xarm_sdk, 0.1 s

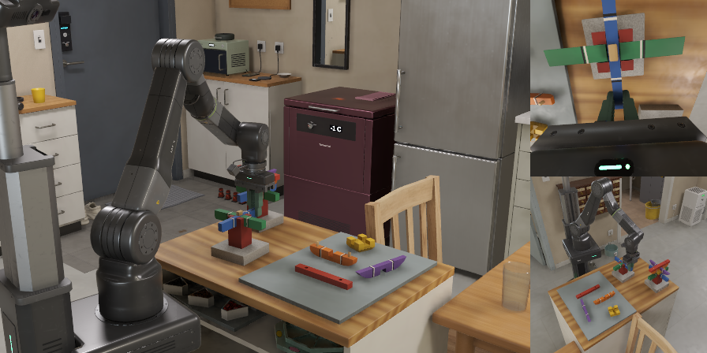R 553 184 111, 0 0 -100, -27 96 0, 13. Base. Camera -535 -1278 770, 58 76 -29, 79 -61 -1
arm.set_servo_cartesian([552.9, 184.0, 111.0, -180.0, -0.1, -164.6])
arm.set_gripper_position(99)
base.move(0.0, 0.0, 0.0)

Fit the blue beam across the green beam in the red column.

arm.set_servo_cartesian([553.7, 183.8, 111.1, -180.0, -0.2, -164.6])
arm.set_gripper_position(200)
base.move(0.0, 0.1, 0.0)
